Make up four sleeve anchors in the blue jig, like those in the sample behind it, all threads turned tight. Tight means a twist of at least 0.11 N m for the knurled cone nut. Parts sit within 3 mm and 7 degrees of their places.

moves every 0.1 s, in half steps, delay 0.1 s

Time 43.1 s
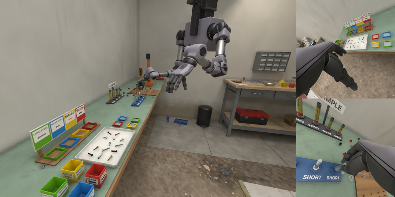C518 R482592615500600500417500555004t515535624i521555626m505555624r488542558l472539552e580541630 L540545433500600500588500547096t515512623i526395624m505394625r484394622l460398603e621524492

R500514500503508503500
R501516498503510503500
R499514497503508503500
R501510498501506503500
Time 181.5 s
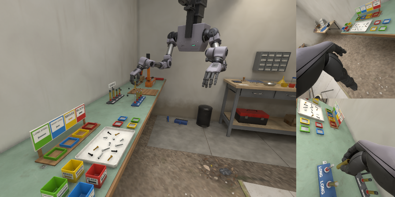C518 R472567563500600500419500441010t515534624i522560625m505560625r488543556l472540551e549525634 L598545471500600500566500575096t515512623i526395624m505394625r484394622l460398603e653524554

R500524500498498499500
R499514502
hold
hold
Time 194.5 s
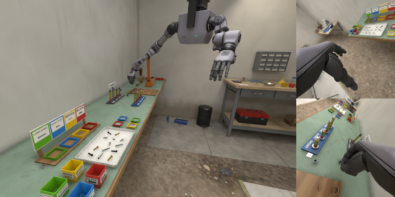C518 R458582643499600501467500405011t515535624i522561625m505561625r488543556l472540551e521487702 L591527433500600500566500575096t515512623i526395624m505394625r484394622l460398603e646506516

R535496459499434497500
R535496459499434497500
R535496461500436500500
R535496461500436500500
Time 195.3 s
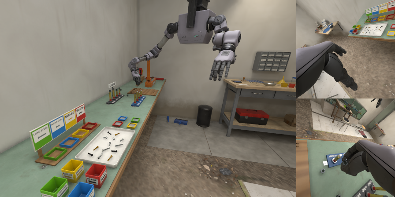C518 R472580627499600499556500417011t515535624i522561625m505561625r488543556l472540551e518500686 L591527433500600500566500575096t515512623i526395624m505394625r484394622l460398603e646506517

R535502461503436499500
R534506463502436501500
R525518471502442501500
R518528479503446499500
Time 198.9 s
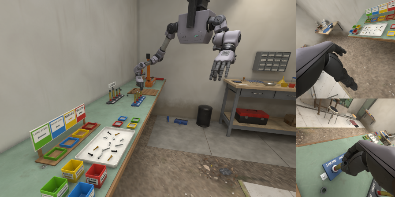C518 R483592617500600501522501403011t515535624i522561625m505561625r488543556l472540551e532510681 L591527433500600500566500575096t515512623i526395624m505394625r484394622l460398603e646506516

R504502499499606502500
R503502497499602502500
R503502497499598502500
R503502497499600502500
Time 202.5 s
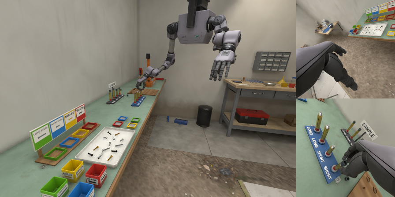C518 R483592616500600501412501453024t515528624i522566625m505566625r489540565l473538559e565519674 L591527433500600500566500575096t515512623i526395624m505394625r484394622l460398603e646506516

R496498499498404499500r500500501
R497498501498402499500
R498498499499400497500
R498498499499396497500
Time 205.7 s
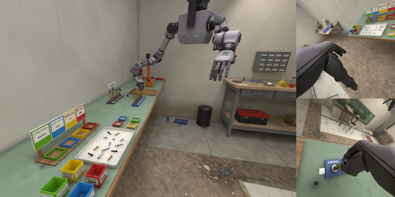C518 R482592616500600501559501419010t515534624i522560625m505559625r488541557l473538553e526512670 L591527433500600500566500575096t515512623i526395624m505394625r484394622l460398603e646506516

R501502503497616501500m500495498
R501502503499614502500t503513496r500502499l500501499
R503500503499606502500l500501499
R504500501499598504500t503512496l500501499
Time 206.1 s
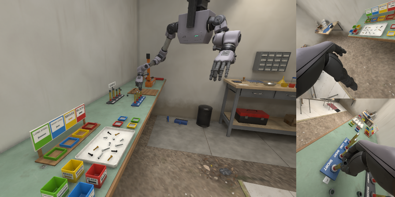C518 R482592616501600501479501402011t515534624i522560625m505560625r488543556l472539551e540510686 L591527433500600500566500575096t515512623i526395624m505394625r484394622l460398603e646506516

R502502501499598504500i499493498
R503502499499598502500
R504502499501598503500i499494498
R503502499503604503500
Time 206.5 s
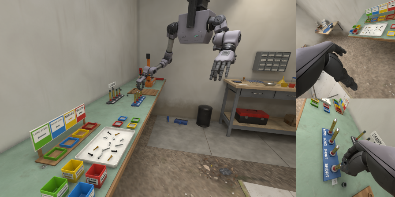C518 R482592616501600499420501441011t515534624i522561625m505560625r488543556l472540550e558516682 L591527433500600500566500575096t515512623i526395624m505394625r484394622l460398603e646506516

R503502497502606501500
R503502499502610501500
R503502499504616501500i499493497
R503500497504618501500
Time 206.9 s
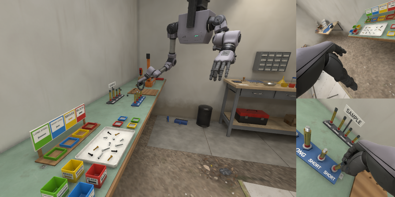C518 R483592616501600499401501516011t515534624i522561625m505560625r488543556l472540550e568521666 L591527433500600500566500575096t515512623i526395624m505394625r484394622l460398603e646506516

R501500496504618501500t502513496m500494498
R501500498502618501500t502516495i499491497m500493497
R501500496503616499500t502516494
R501500498503618497500
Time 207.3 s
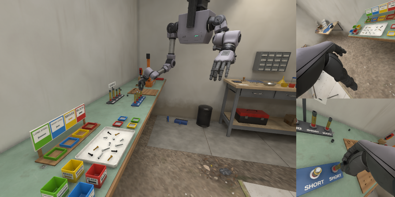C518 R483592616499600498448501585010t515534624i522561625m505559625r488543556l472540550e562524646 L591527433500600500566500575096t515512623i526395624m505394625r484394622l460398603e646506516

R499500497503600497500
R501498498503556499500
hold
R502500501
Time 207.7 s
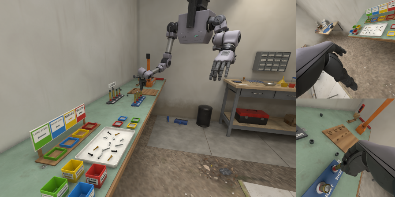C518 R483592615499600500502500600010t515535623i522561625m505559625r488543556l472540550e548523634 L591527433500600500566500575096t515512623i526395624m505394625r484394622l460398603e646506516

hold
Rt502510497i500494498m500495498
R498500499501496498500t500502500i500499500m500499500
R496500501501492498500t500499500i500501500m500501500
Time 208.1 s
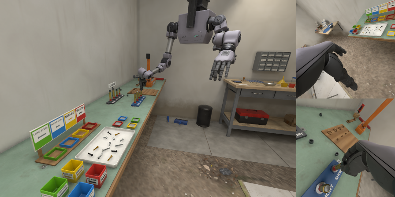C518 R483592615500600500502500600011t515534624i522561625m505560625r488543556l472540550e548523634 L591527433500600500566500575096t515512623i526395624m505394625r484394622l460398603e646506516

R496500501500486500500
R500500500500472500500t500500499i500501500m500501500
R502500501500448500500t500499500i500501500m500501500
R502500501500426500500t500497500i500503500m500504500
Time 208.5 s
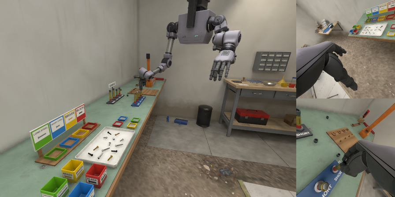C518 R482592615501600500485500599015t515532624i522563625m505561625r488543556l472540550e549523635 L591527433500600500566500575096t515512623i526395624m505394625r484394622l460398603e646506516

R502500501500408500500t500497500i500503500
R502500501497394501500i500502500
R501500503497388501500m500502500r500498504l500499504
R501500503499386502500t500499500r500499505
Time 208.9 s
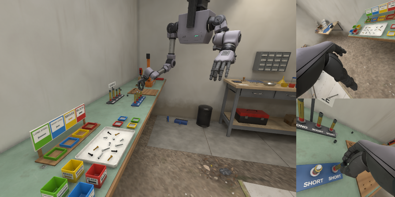C518 R483592615501600500424501565021t515529624i522565625m505565625r488543556l472540551e562524646 L591527433500600500566500575096t515512623i526395624m505394625r484394622l460398603e646506516

R499500502497388501500i500501500r500499505l500499505
R502500501498388499500t500498500r500499505l500499505
R501498503498386499500t500499500r500499505
R499498502496390501500t500499500r500499504l500499503
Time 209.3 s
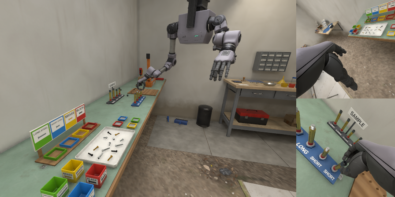C518 R483592616501600502401501487023t515528624i522566625m505566625r489541563l473538557e568521666 L591527433500600500566500575096t515512623i526395624m505394625r484394622l460398603e646506516

R497498501496394501500t500500501
R497498501498400499500
R498498499498402499500
R498500499499402497500
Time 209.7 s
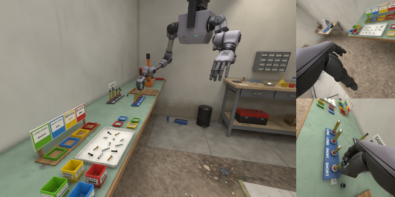C518 R483592616500600501438501421024t515528624i522566625m505566625r489540566l473537559e558516682 L591527433500600500566500575096t515512623i526395624m505394625r484394622l460398603e646506516

R497500501499400497500
R498498499497394497500
R497496497497392497500
R498494495499390497500
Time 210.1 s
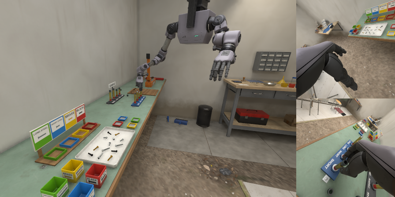C518 R483593616499600501509501400023t515528625i522566625m505566625r489540566l473537559e538510685 L591527433500600500566500575096t515512623i526395624m505394625r484394622l460398603e646506516

R499496496499386497500
R499498497499386496500
R499498497501386496500
R499498496501386496500
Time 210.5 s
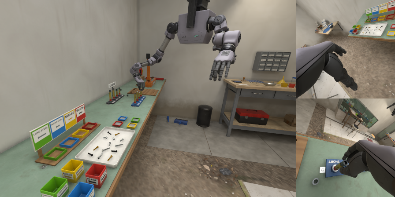C518 R482592616499600500580501440023t515528625i522566625m505566625r489540566l473537559e526513669 L591527433500600500566500575096t515512623i526395624m505394625r484394622l460398603e646506517

R503498497501416496500
R503496497503460499500
hold
R500500500503500499500
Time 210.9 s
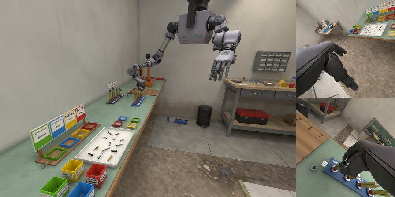C518 R482592616500600500599500484023t515528625i522566625m505566625r489540566l473537559e523515651 L591527433500600500566500575096t515512623i526395624m505394625r484394622l460398603e646506516

hold
Rt500501500
Rt500504500i500497500m500497500
Rt500506500i500496500m500496500
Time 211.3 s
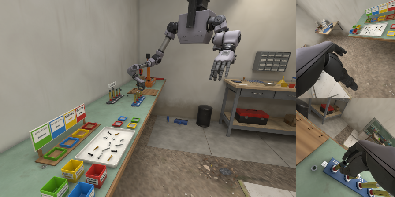C518 R482592616500600500599500484023t515528625i522566625m505566625r489540566l473537559e523515650 L591527433500600500566500575096t515512623i526395624m505394625r484394622l460398603e646506516

Ri500496500m500496500
Rt500503500i500496500m500496500
Rt501507498i500498499m500498499
Rt501515495i500494498m500495498r500500497l500500498
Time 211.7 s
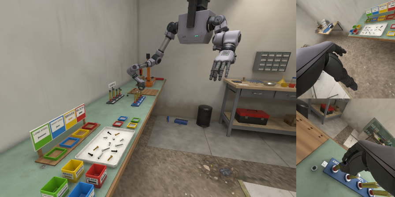C518 R482592616500600500599500484014t515532625i522562625m505561625r489540566l473537559e523515650 L591527433500600500566500575096t515512623i526395624m505394625r484394622l460398603e646506516

Rt502517494i499493498m500495497
Rt501514495r500500497l500500497
R500498500500504500500i499491497m500494497r500500497
R499498497500510500500m500494498l500500498
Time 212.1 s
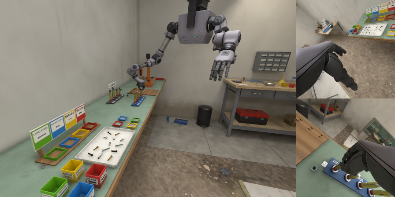C518 R482592616500600500599500484011t515536624i522563625m505561624r489540562l473537557e523515650 L591527433500600500566500575096t515512623i526395624m505394625r484394622l460398603e646506516

R499500497500524500500r500500497l500500498
R499500497500542500500r500501497l500500498
R499500502499568502500
R499500504499594502500t503515495m500493497r500501498l500501498
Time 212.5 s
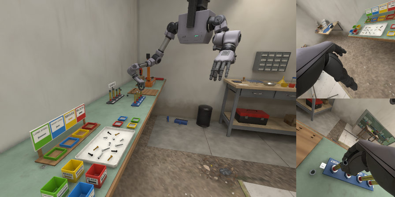C518 R482592615500600501592500460011t514535624i522562625m505561625r488541558l473537554e523515654 L591527433500600500566500575096t515512623i526395624m505394625r484394622l460398603e646506516

R501500504500608500500t504517494i499491498m500492497r500501498
R501500504498616499500t504518493i499490497l500501498
R501500503497616501500r500501499
R501500504499618502500t503517494i499491497l500501499
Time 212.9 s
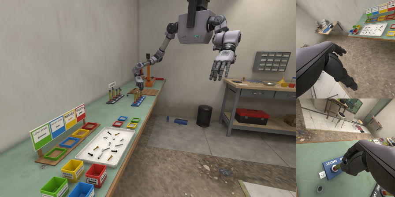C518 R482592616501600501535501406010t514536624i522562625m505560625r488542556l473539552e529511676 L591527433500600500566500575096t515512623i526395624m505394625r484394622l460398603e646506516

R501500503499614502500t503516495m500493497
R504500501499606504500t503515495l500501499
R502500501499598504500t503514495i499492497m500494497l500501499
R503500499499596504500i499493498m500495498
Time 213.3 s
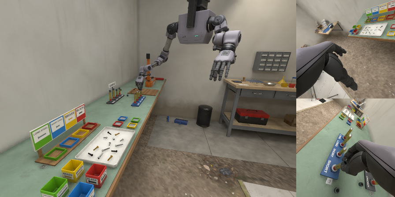C518 R482592616501600501457501410010t514535624i522561625m505560624r488543556l472540551e546512686 L591527433500600500566500575096t515512623i526395624m505394625r484394622l460398603e646506516

R503500499501598503500t503513496
R504500499501598503500
R503500499501602503500
R503502499501610503500
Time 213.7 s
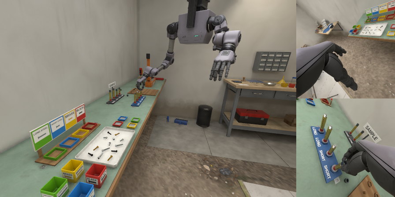C518 R483592616501600499408501462011t515535624i522562625m505560625r488543556l472540550e563518677 L591527433500600500566500575096t515512623i526395624m505394625r484394622l460398603e646506516

R501502496504614501500t502512496
R501500496504618501500
R501500496504616501500
R501500498502614501500
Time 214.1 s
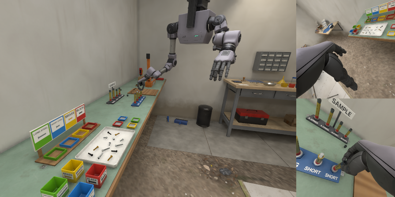C518 R483592616500600499410501543011t515535624i522562625m505560625r488543556l472540550e568523658 L591527433500600500566500575096t515512623i526395624m505394625r484394622l460398603e646506516

R501500498503618499500
R501500498503618499500
R501500496503616499500
R501498498503584497500
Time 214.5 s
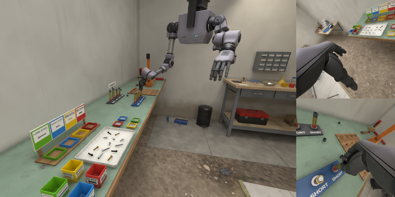C518 R483592615499600498474501597011t515535624i522562625m505560625r488543556l472540550e556524640 L591527433500600500566500575096t515512623i526395624m505394625r484394622l460398603e646506517

R500498500503540497500
hold
hold
Rt503511497i499494498m500496498
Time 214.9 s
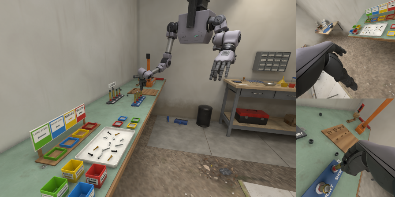C518 R483592615500600500502500600011t515535624i522562625m505560625r488543556l472540550e547523634 L591527433500600500566500575096t515512623i526395624m505394625r484394622l460398603e646506516

R498500499500498500500t501505499i500497499m500498499
R496500499500494500500t499500500i500500501m500499500
R498500499500486500500t500500499i500501500m500501500
R500500500500478500500t500500499m500501500
R502500501500456500500t500500499i500501500m500501500
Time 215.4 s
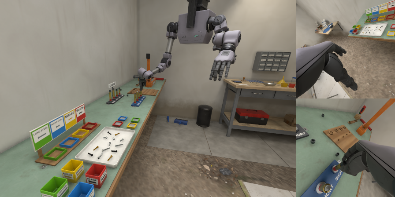C518 R482592615500600500497500600014t514533624i522563626m505561625r488543556l472540550e548523634 L591527433500600500566500575096t515512623i526395624m505394625r484394622l460398603e646506516

R500500500500434500500t500499500i500502500m500502500
R502500501500412500500t500496501i500504500m500505500
R502500501500396500500m500504500
R503500503499388502500t500497500i500501500m500502500
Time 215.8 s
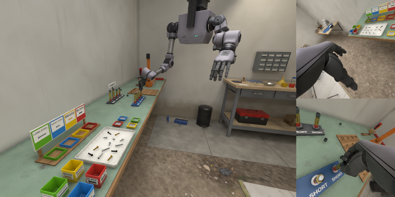C518 R483592615501600500453500588018t514532624i522565626m505564625r488543556l472540550e557524641 L591527433500600500566500575096t515512623i526395624m505394625r484394622l460398603e646506516

R501500503497388501500t500498500r500498504l500499504
R499500502497386501500r500499505l501498506
R500500500497386501500r500499505l501498506
R501500503498388499500r500499505l500499504
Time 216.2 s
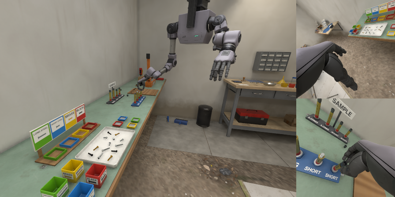C518 R483592615501600501403500524023t514528624i522566626m505566625r488541559l473539554e568523659 L591527433500600500566500575096t515512623i526395624m505394625r484394622l460398603e646506516

R499498502498388499500r500499505l500500503
R497498501497394501500t501499500m500501501l500500502
R497498501496398499500
R499498502496402499500
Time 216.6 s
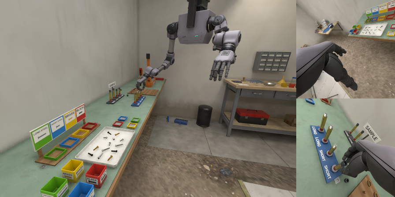C518 R483593616500600501416501446023t515528624i522566626m505566625r489540565l473538559e563518677 L591527433500600500566500575096t515512623i526395624m505394625r484394622l460398603e646506516

R497498501498400499500
R498500499499402497500
R499498497499398496500
R499496497499392497500
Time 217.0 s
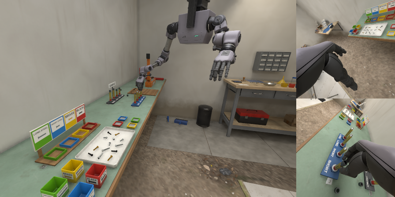C518 R483593616499600501473501404024t515527624i522566626m505567626r489540566l473538559e545512686 L591527433500600500566500575096t515512623i526395624m505394625r484394622l460398603e646506516

R499496497497388497500
R499498497499388496500
R497496497499388496500
R499496496499386496500
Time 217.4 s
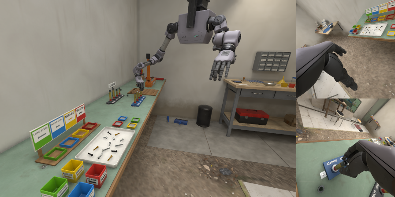C518 R482593616499600501552501414024t515527624i522566626m505567626r489540566l473538559e529511676 L591527433500600500566500575096t515512623i526395624m505394625r484394622l460398603e646506516

R501498496501388498500
R501498496503406499500
R501496496503448497500
hold
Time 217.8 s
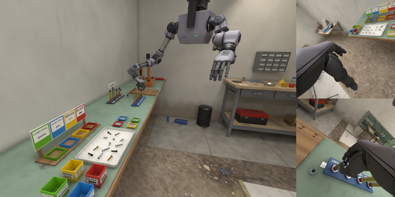C518 R482593616499600499595501470024t515527624i522566626m505567626r489540566l473538559e523515653 L591527433500600500566500575096t515512623i526395624m505394625r484394622l460398603e646506517

hold
hold
R500500500500500500500t500503500i500497500m500496500
R500500500t500505500i499494500m500494500
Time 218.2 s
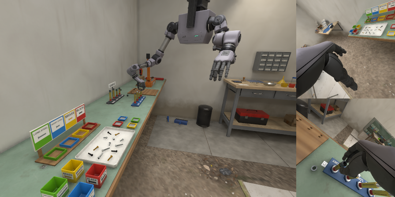C518 R482592615500600500599500484024t515527624i522566626m505567626r489540566l473538559e523515650 L591527433500600500566500575096t515512623i526395624m505394625r484394622l460398603e646506516

Rt500505500m500494500
Rt500505500i500496500
Rt500505499i500497499m500497499
Rt501510497i500494498m500495498r500500497l500500498
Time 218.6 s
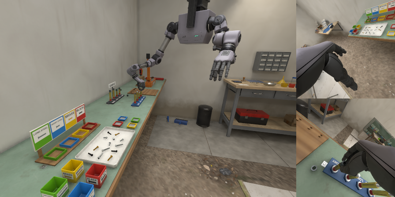C518 R482592615500600500599500484015t515531625i522562626m505561626r489540566l473538559e523515650 L591527433500600500566500575096t515512623i526395624m505394625r484394622l460398603e646506516

R500500500500502500500t500507497i500496498m500497498
R501500498500508500500t500508497i499493498m500496498r500500497l500500497
R499500497500518500500t501509497m500496498r500500497
R498500499500536500500t501512497i499492498m500495498l500500498
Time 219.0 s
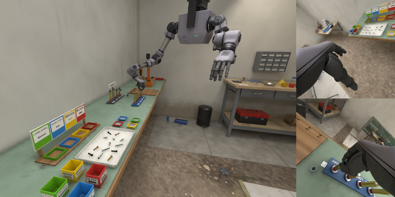C518 R483592615500600500598500480012t515533624i522561625m505559625r489541562l473538556e523515651 L591527433500600500566500575096t515512623i526395624m505394625r484394622l460398603e646506516

R499500502500560500500r500500497l500500498
R499502504499588502500t502514496i499492498m500494498r500501497l500500498
R499502504499606502500t503514496l500501498
R501500504500614500500r500501498l500501498
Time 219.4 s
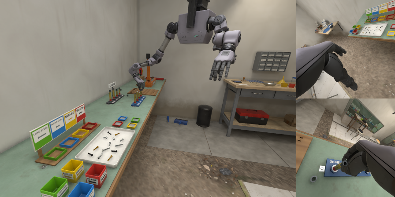C518 R482592615499600501575501434011t514533624i522560626m505559625r488541558l473538554e524514663 L591527433500600500566500575096t515512623i526395624m505394625r484394622l460398603e646506516

R501502503498618499500t503511497i499493498m500495498r500501498l500501498
R501502503497618501500t503509498i500494498m500496499l500501498
R503502503499614502500t502507498i500495498m500497499r500501499
R504502501499606502500t502506498i500496498m500498499
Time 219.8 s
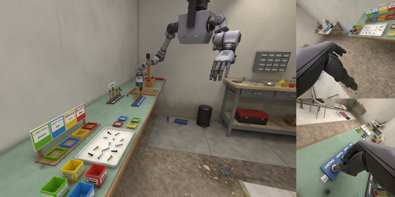C518 R482592616501600501510501400011t515533624i522560626m505558625r488542556l472539552e535510683 L591527433500600500566500575096t515512623i526395624m505394625r484394622l460398603e646506516

R502502501499598504500t502505499i500497499m500499500r500500501l500500501
R502502501499598504500t502506498r500499502l500500502
R504500499499598502500t502510498i500495499m500497499
R504502499501598503500r500500499l500501500
